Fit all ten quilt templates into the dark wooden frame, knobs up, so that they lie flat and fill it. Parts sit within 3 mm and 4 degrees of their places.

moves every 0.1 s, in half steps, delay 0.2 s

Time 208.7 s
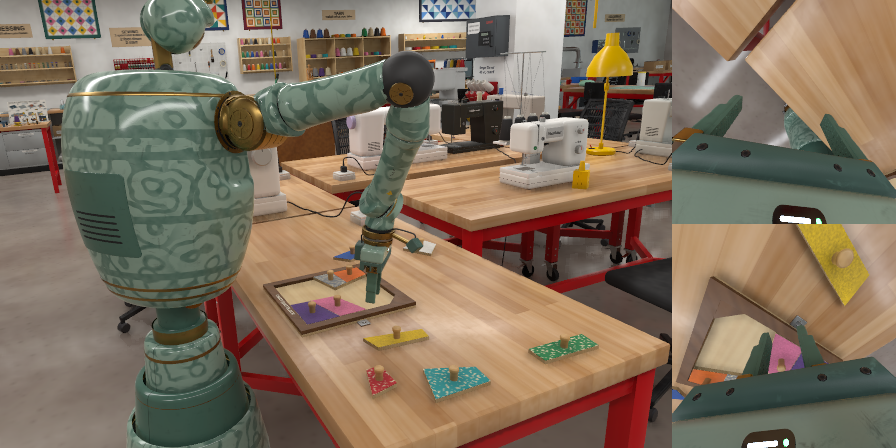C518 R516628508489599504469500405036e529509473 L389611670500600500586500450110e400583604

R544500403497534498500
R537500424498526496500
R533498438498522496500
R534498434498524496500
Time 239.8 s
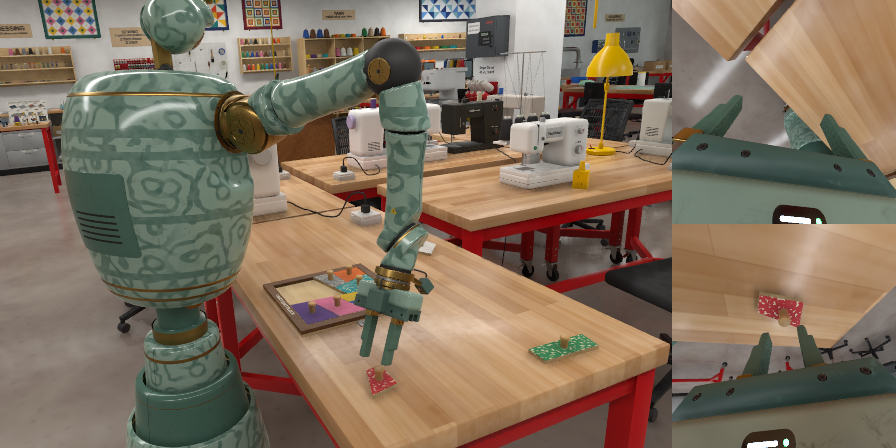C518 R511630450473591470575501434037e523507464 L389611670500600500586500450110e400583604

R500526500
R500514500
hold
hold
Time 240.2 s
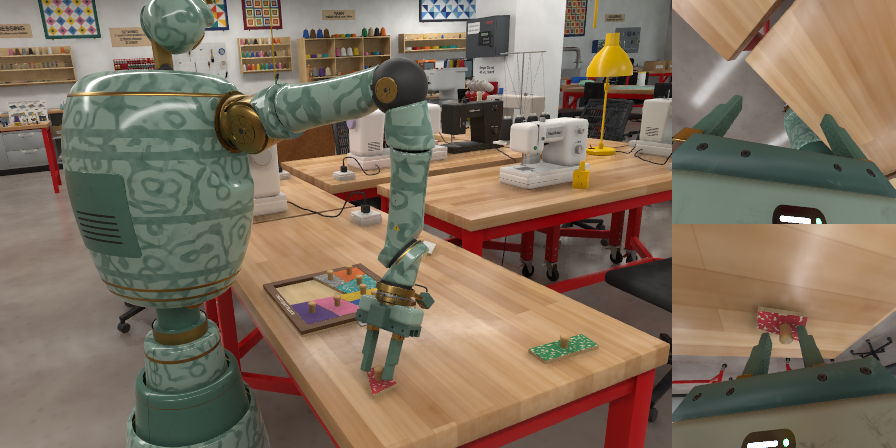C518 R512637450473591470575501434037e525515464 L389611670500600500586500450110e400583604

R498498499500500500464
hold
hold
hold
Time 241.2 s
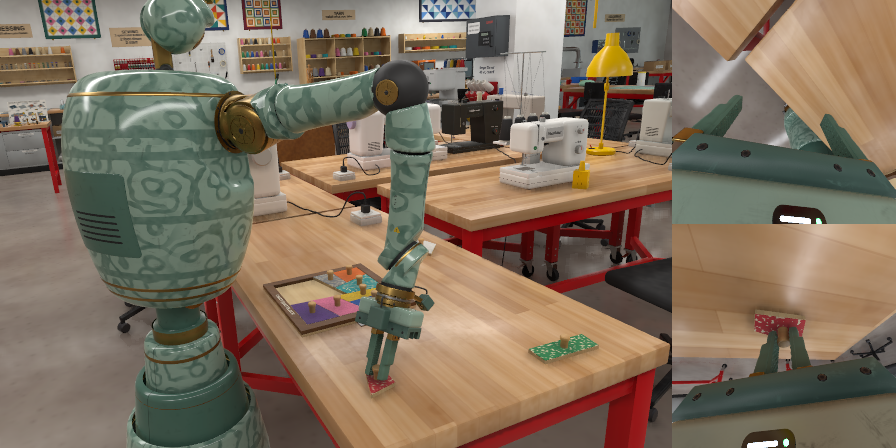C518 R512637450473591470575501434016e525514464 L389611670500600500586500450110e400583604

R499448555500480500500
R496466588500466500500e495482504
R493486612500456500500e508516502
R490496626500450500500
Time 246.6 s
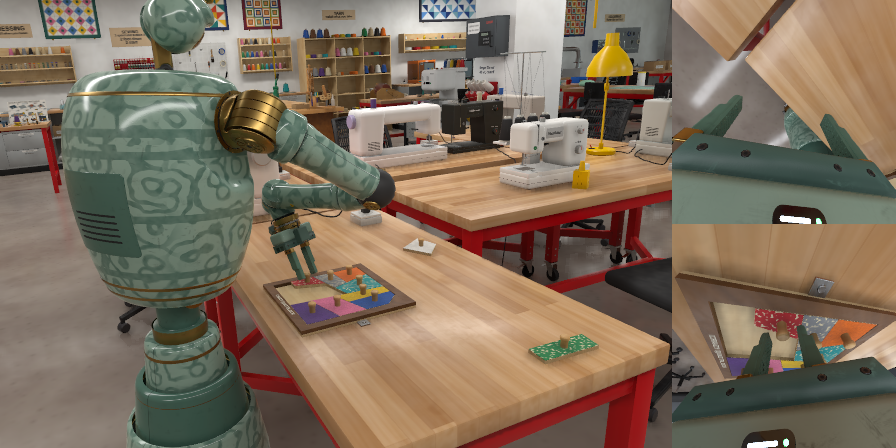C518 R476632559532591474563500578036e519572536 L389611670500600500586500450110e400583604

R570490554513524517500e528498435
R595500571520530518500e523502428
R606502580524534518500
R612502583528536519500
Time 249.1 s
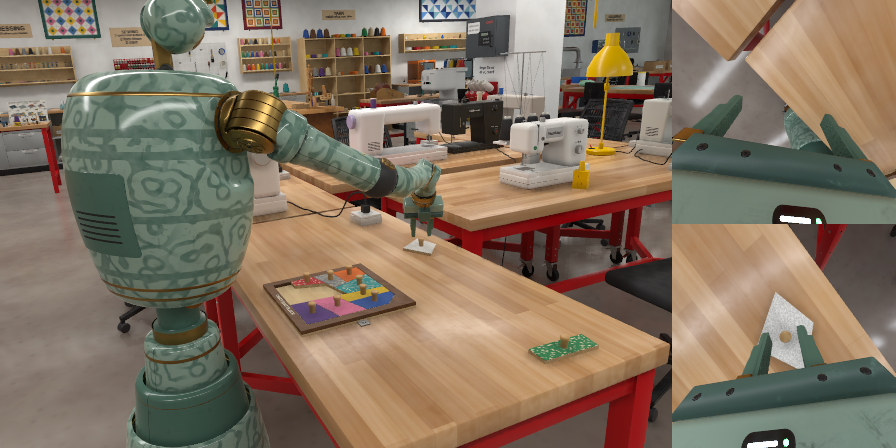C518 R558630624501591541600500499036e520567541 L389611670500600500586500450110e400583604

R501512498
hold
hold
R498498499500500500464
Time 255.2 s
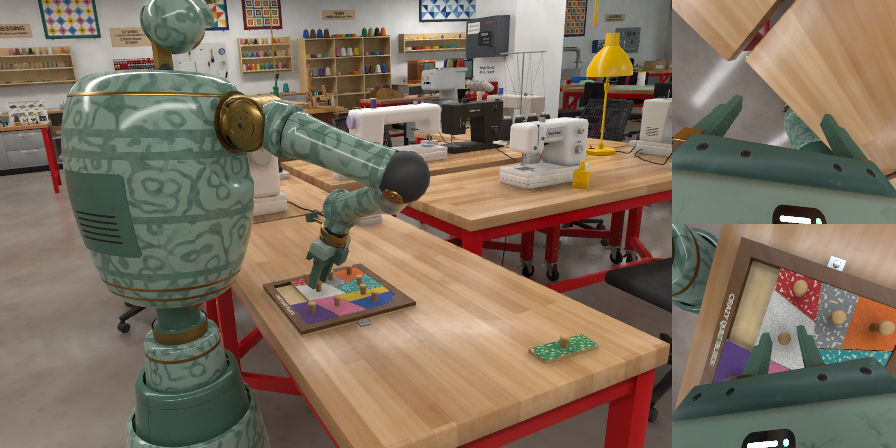C518 R482632545466592522554500584036e528553473 L389611670500600500586500450110e400583604

R576490452493496489500
R599500437491496483500
R610502430488494481500
R614500427488494481500
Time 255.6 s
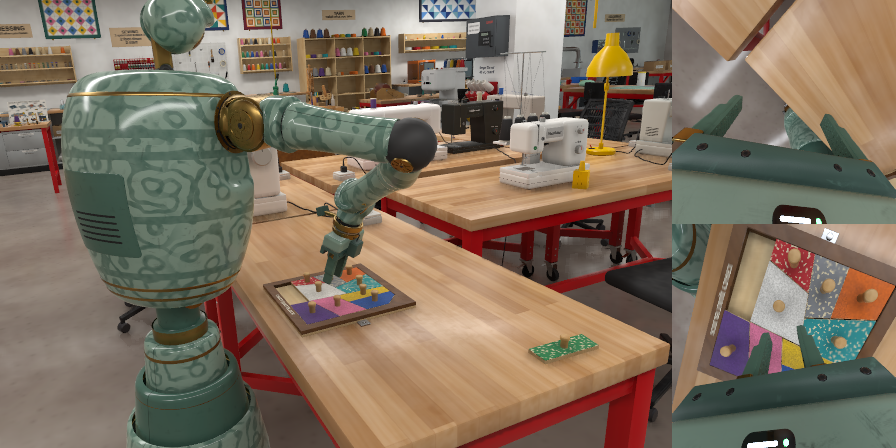C518 R494627538472594517552500585036e531539472 L389611670500600500586500450110e400583604

R614500427489494480500
R615500425489494480500
R615502425489494480500
R616500426489494480500
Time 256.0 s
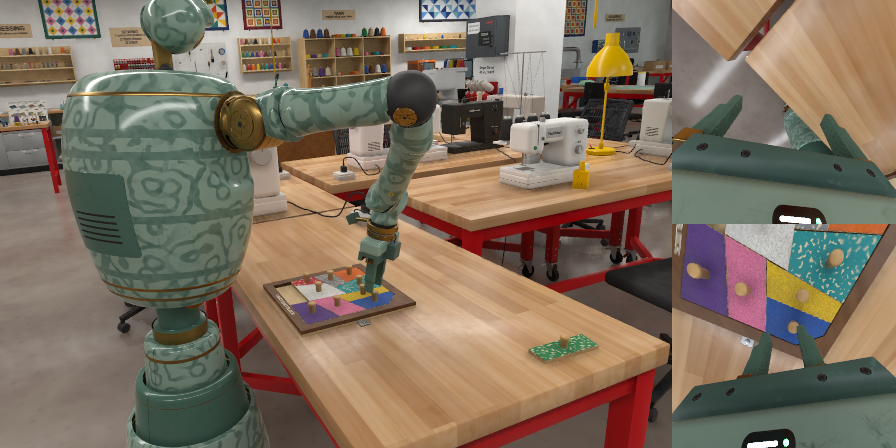C518 R518628522486599508549500587036e531519472 L389611670500600500586500450110e400583604

R616500426489494480500
R615498428489494480500
R615500428490494478500
R614500427490494478500
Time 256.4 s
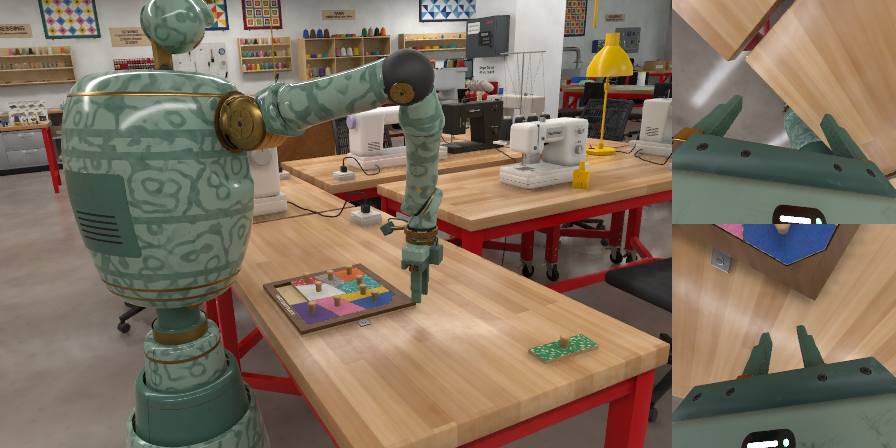C518 R543628507500600500545500589036e529511473 L389611670500600500586500450110e400583604

R614498427490494478500
R615498428490496478500
R615500428490496478500
R615500428490494478500
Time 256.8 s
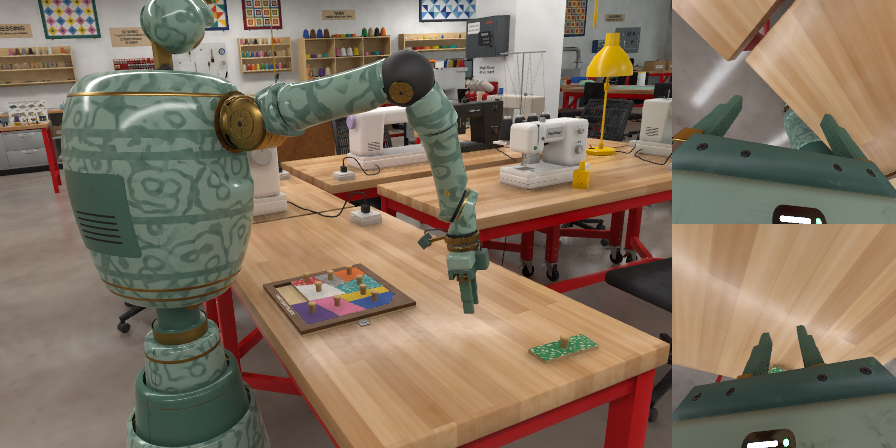C518 R567628492515599494541499591036e529511473 L389611670500600500586500450110e400583604

R613498429491494479500
R604498435491496479500
R590500444492496482500
R561500462495496488500
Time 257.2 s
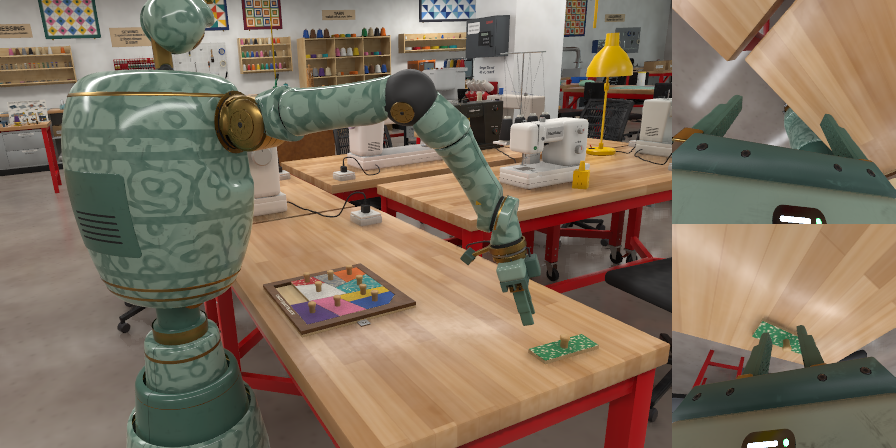C518 R592627477530595488537500593036e530519471 L389611670500600500586500450110e400583604

R531500479498498492500
R511500493
hold
hold
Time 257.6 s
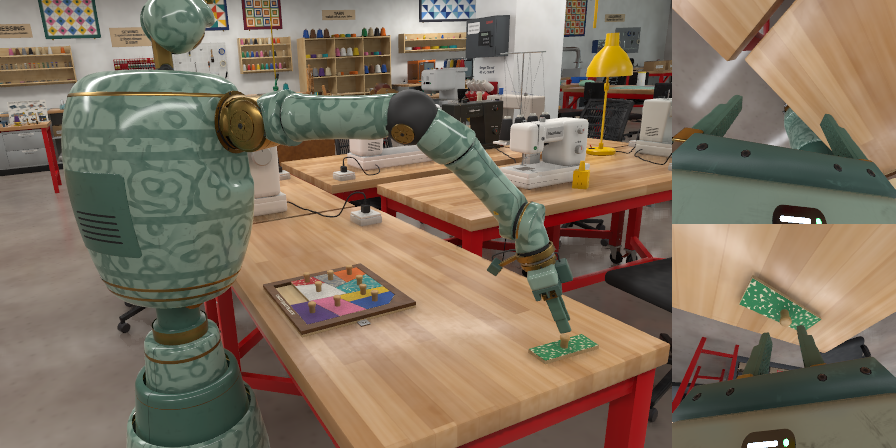C518 R603627470538592486535500594036e530527470 L389611670500600500586500450110e400583604

hold
R498500499
R498502499
R502510501
R505520503
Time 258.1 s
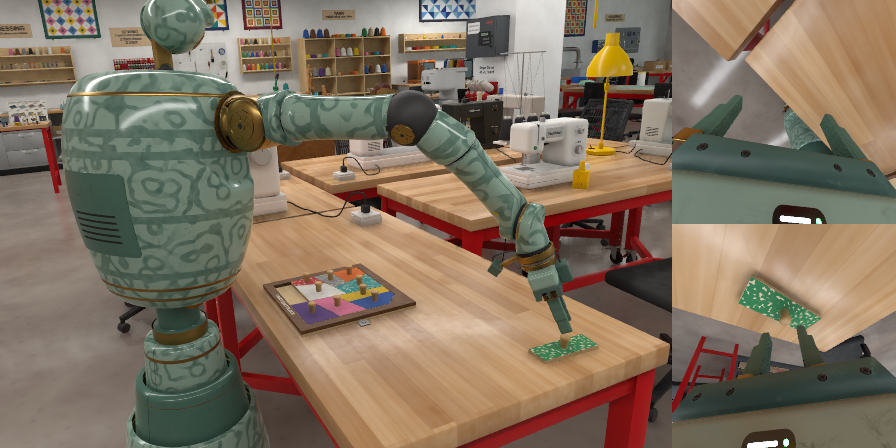C518 R603627470538591486535500593036e530527470 L389611670500600500586500450110e400583604

R507532504
R505538503
R500536500
R500524500
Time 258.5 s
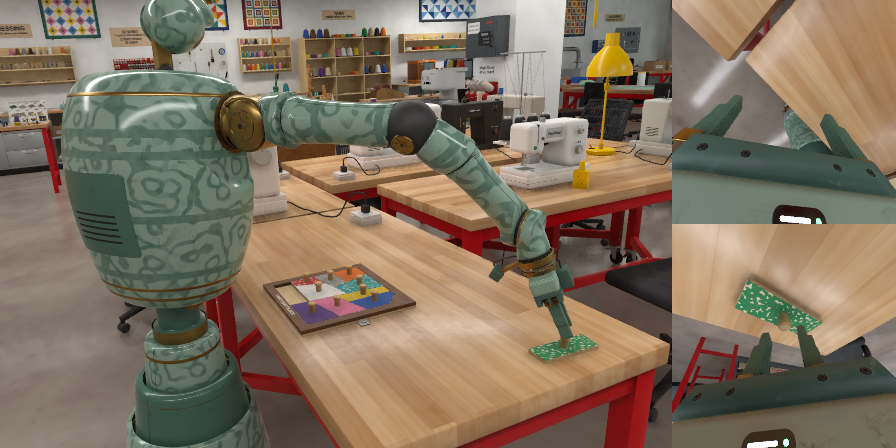C518 R604631470538592486535500594036e530532470 L389611670500600500586500450110e400583604

R500512500
hold
hold
R498498499500500500464
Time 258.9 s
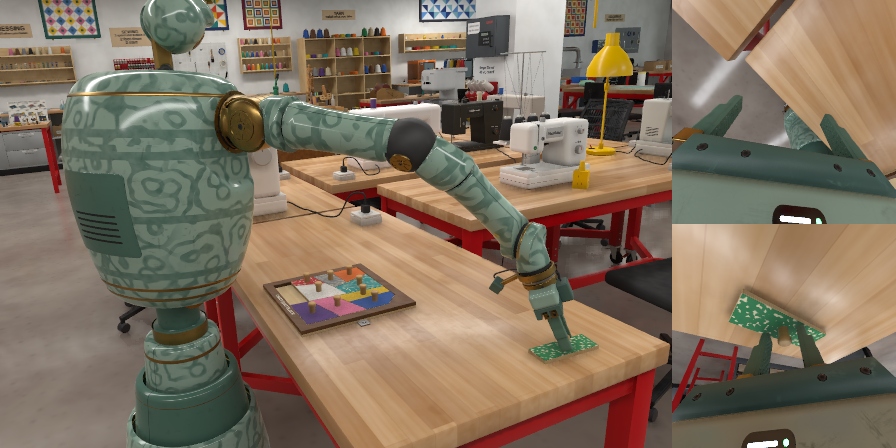C518 R604637470538592486535500593036e530539471 L389611670500600500586500450110e400583604

hold
hold
hold
hold
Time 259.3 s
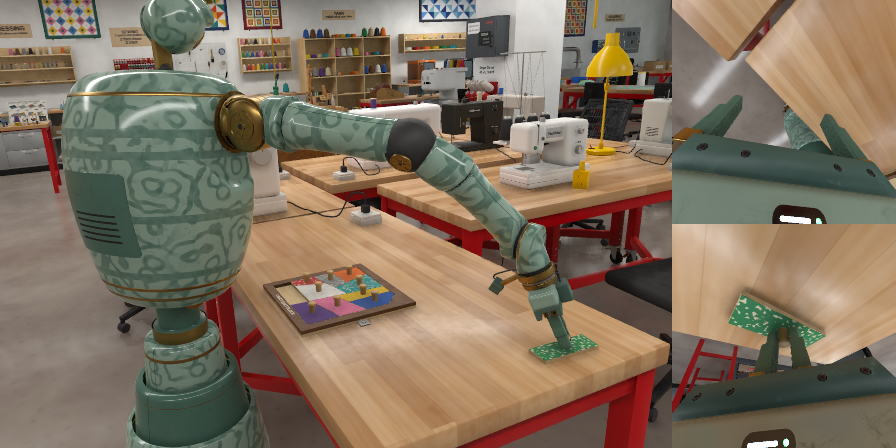C518 R604637470538592486535499593017e530538471 L389611670500600500586500450110e400583604

hold
R500490500
R499476502
R491454504500504500500
R478438510500508500500
R448446526500516500500
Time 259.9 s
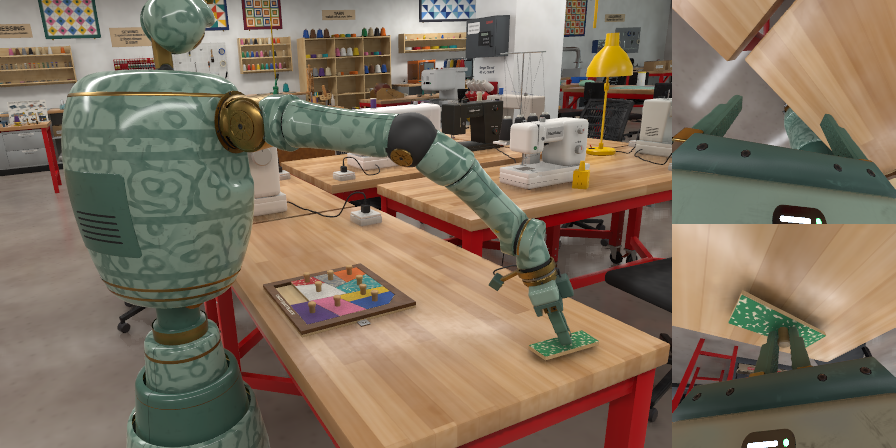C518 R604634471538591486536499593016e530536471 L389611670500600500586500450110e400583604

R416464542500526500500
R392484555499534502500
R379494562501538503500
R374500566502540501500e496480500
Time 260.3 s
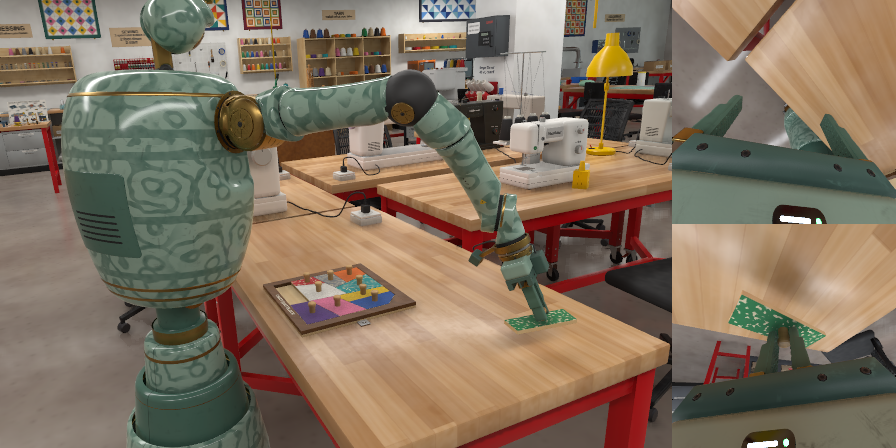C518 R591624477536591480549500587016e530519471 L389611670500600500586500450110e400583604

R372500565500540500500
R371500567500540500500
R371500567502540501500
R371502567502540501500
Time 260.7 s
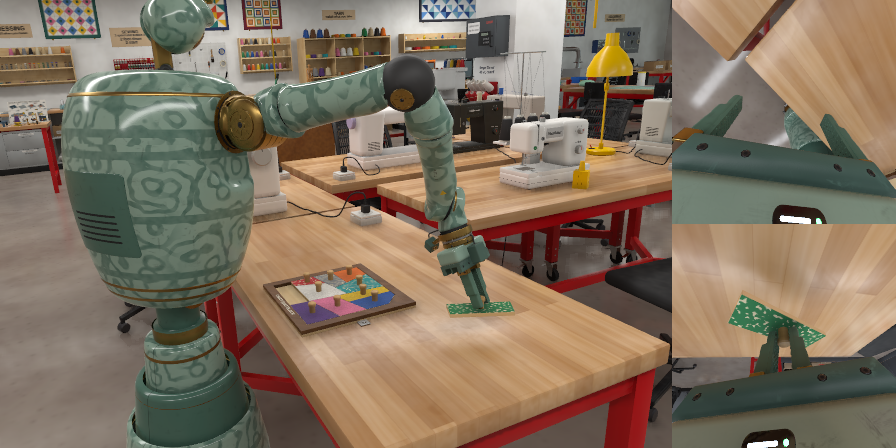C518 R565624490529591471571499570016e529513472 L389611670500600500586500450110e400583604

R370500566499540502500
R370500566499542502500
R370500566500542500500
R370502566500540500500
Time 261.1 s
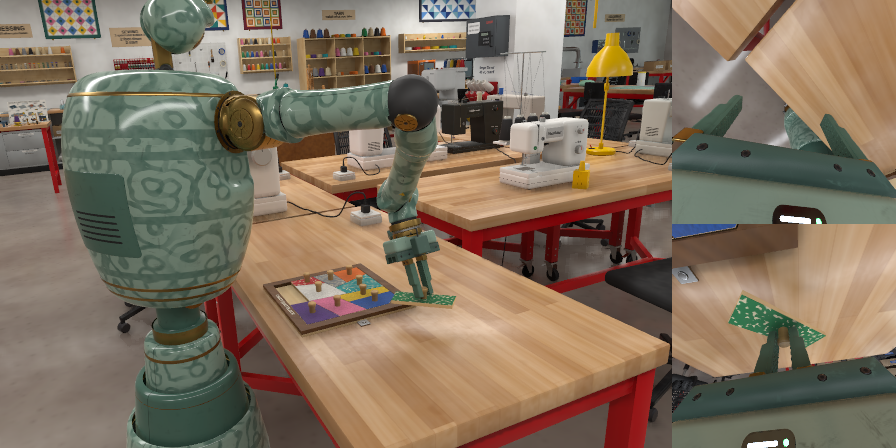C518 R538624504519591464588500547016e531521472 L389611670500600500586500450110e400583604

R370500568502540501500
R369500570502540501500
R369500570499540502500
R368500572499540502500
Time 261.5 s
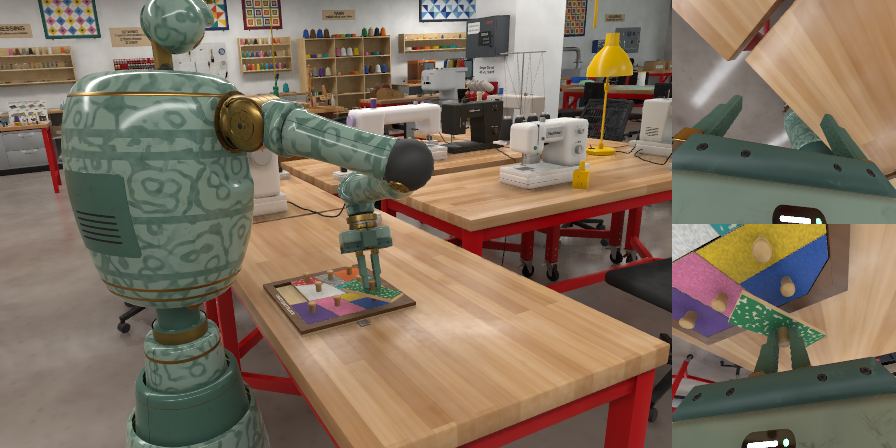C518 R511624518508592461598500519016e529547473 L389611670500600500586500450110e400583604

R371500571502540501500
R372500569502538501500
R377502565501538503500
R398512552501530503500e463554576
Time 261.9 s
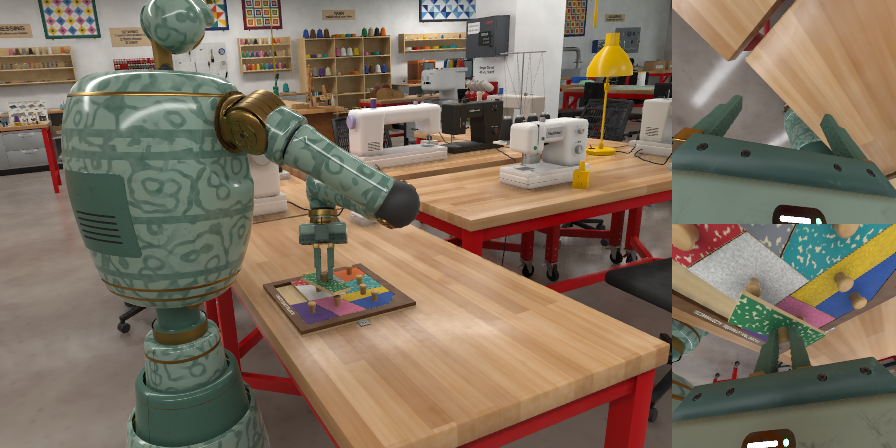C518 R484624532497592460600499490016e526570491 L389611670500600500586500450110e400583604

R428526537501522503500e459550543
R459530518502514501500e467536513
R483524506
R495514501
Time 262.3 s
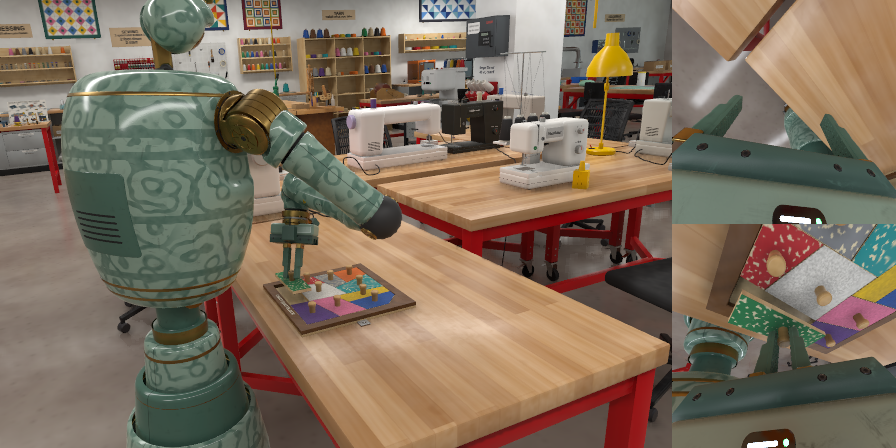C518 R466628542489591461596500472016e519581508 L389611670500600500586500450110e400583604

hold
hold
hold
hold
R503506499497500501500
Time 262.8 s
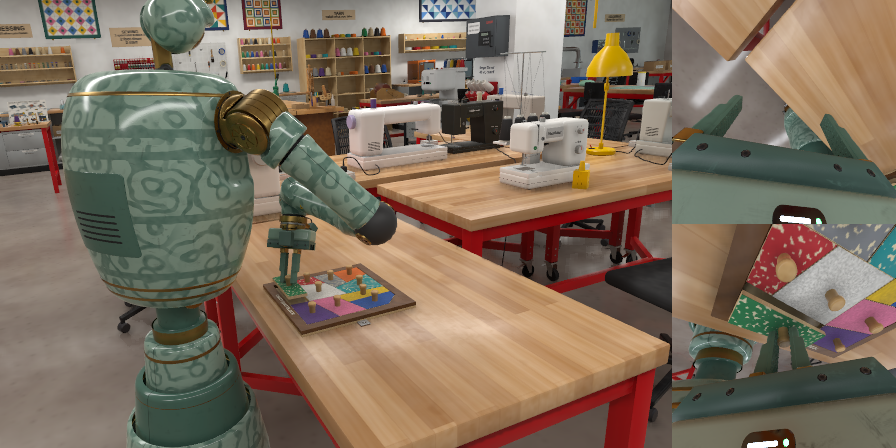C518 R464630543488592462595500470016e517584508 L389611670500600500586500450110e400583604

R504512498497498501500
R503512499
R500508500
R498506499
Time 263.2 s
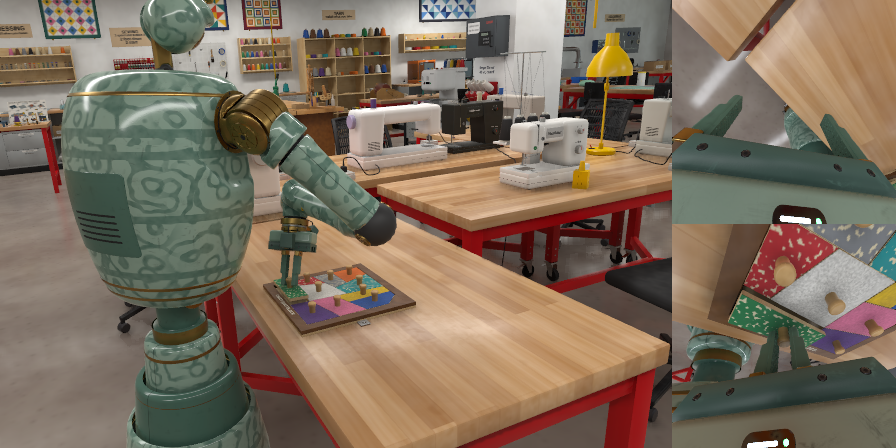C518 R465632543488591460596500471016e516584508 L389611670500600500586500450110e400583604

R498508499
R500510500
R500508500
R498506499
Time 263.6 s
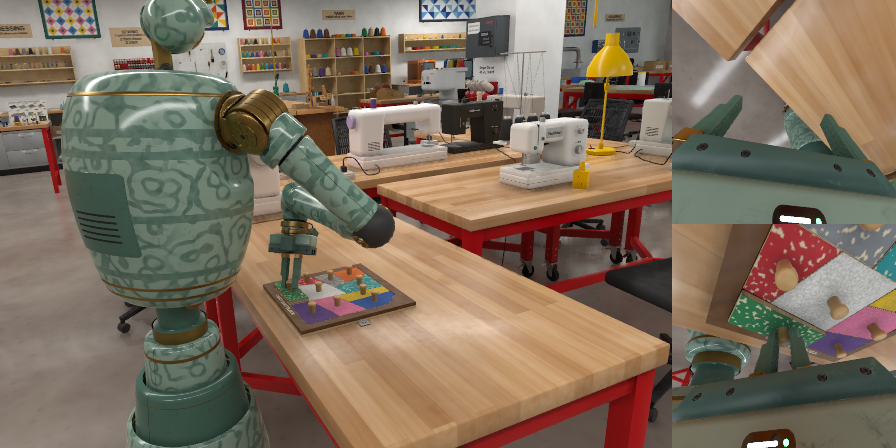C518 R465634543488591461596500471016e515585507 L389611670500600500586500450110e400583604

R499504497
R501502498
R500502500
hold
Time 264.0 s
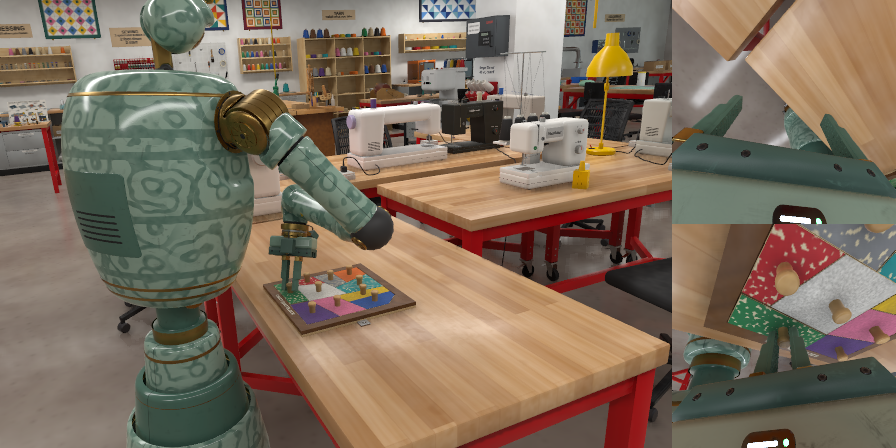C518 R465635542488591461596500471016e515586506 L389611670500600500586500450110e400583604

hold
hold
R500500500500500500520
hold
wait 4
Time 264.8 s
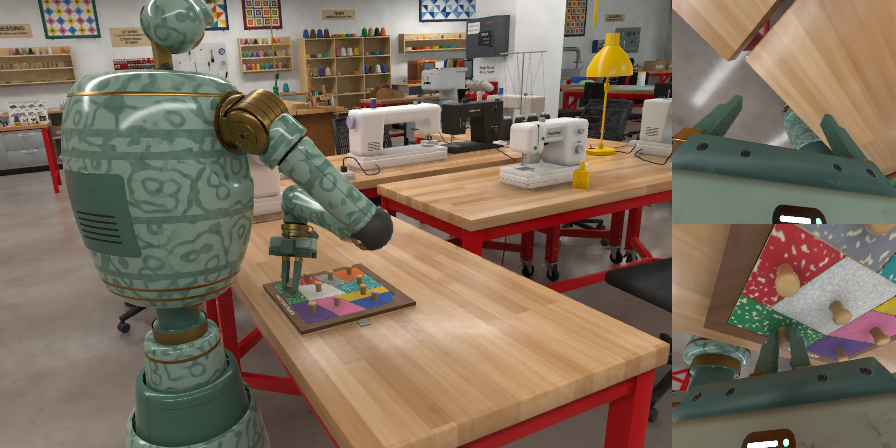C518 R465636543488591461596500471016e515586506 L389611670500600500586500450110e400583604

R499494497
R499486497
R501466503509500496500e512490500
R500440507525500493500
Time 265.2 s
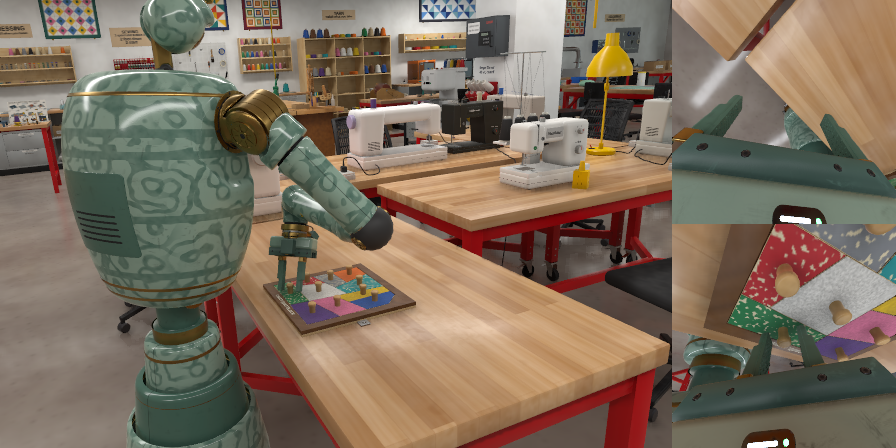C518 R465635543488591461596500471036e515586506 L389611670500600500586500450110e400583604

R504430509539500488540
R504448509537500489540
R501476505520500493540
R499494502505500499535
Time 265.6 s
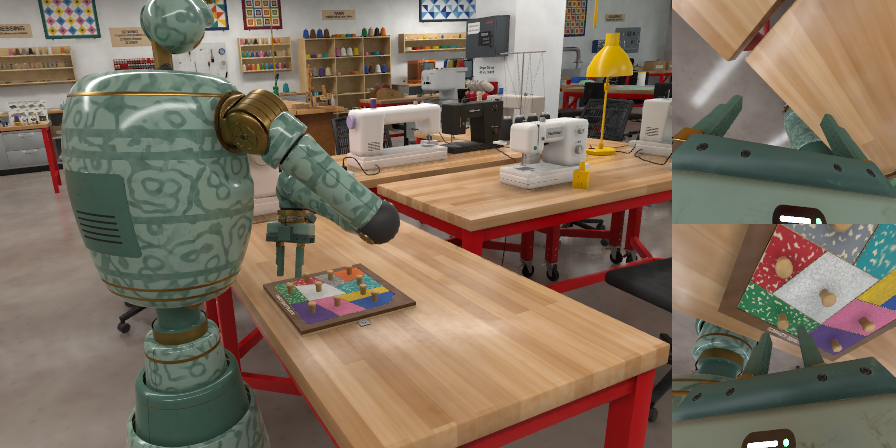C518 R465625544493597476596500471045e519582505 L389611670500600500586500450110e400583604

R499500502
R500500500500500500500
hold
hold
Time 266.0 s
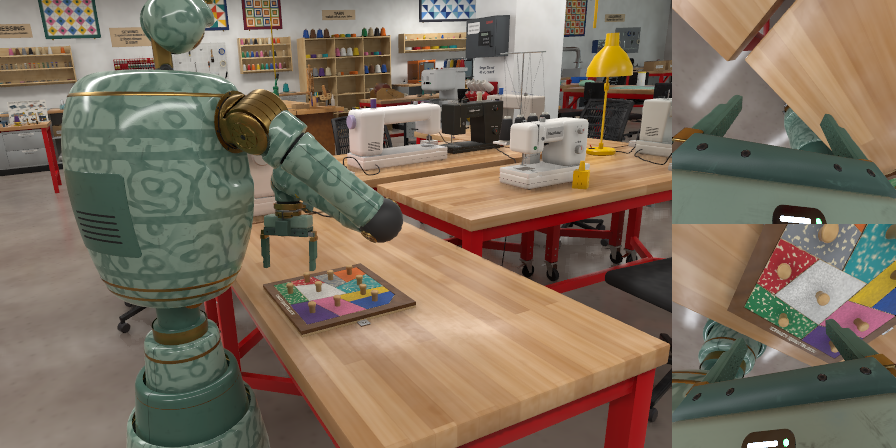C518 R466622545495599485596500471110e519581504 L389611670500600500586500450110e400583604

hold
R508498502
R519494507
R547484518503500499500e516480484
R575474530505500499500
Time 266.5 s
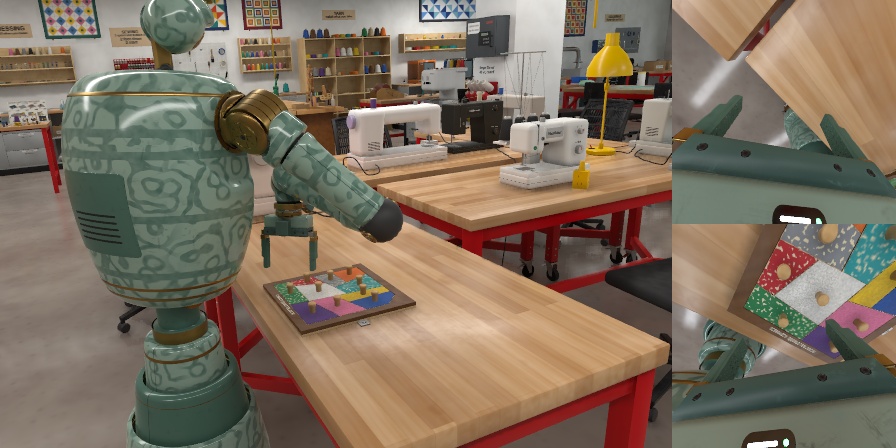C518 R466622545495599485596500471110e520581503 L389611670500600500586500450110e400583604

R598468538506500497500
R609466542506500497500
R613464544506500497500e525458480
R613462544508500498500e518468485
